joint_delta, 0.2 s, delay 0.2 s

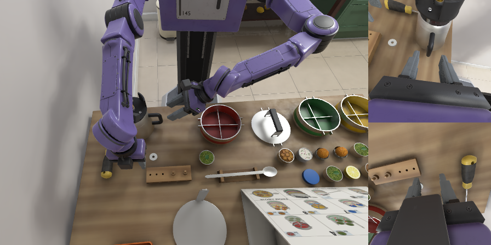R joints 100 0 18 21 9 -91 31, 705 -212 77, 5 0 -100, 4 -100 0, 44. L joints 88 26 82 93 100 40 -40, 518 -104 100, 9 -76 -64, -99 -11 0, 45. Torso joints 702. Base. Camera 895 -59 674, -50 0 -87, -2 100 1

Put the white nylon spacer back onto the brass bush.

R634496483772471633529500
